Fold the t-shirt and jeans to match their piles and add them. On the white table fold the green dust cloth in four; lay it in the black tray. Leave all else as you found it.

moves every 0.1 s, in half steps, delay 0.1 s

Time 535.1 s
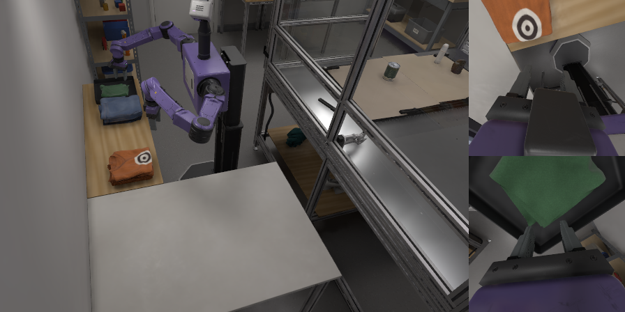C544 R336815740495600501403495522052e415735765 L424770574500600500510500599060e485724516

R517546500
R513546499
R508548499
R504546501
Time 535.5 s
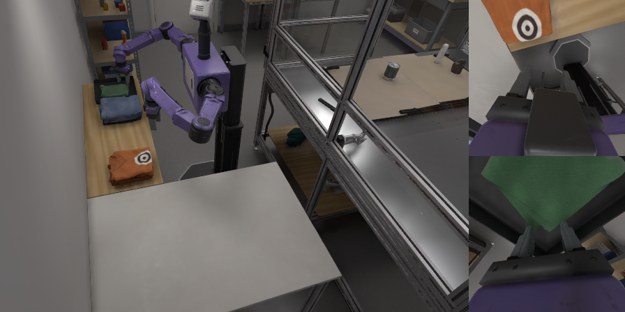C544 R338823741495600501403495524052e414736765 L424770574500600500510500599060e485724516

R500532500
hold
R500504500
hold
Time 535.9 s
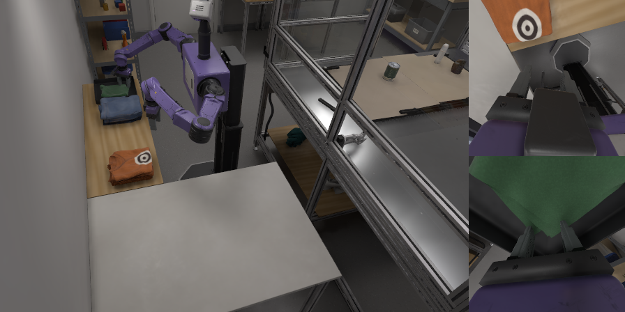C544 R339828741495600501403495524052e413737764 L425770574500600500510500599060e485724516

hold
R503504500500500503495
R504504501500500503490
R506504499
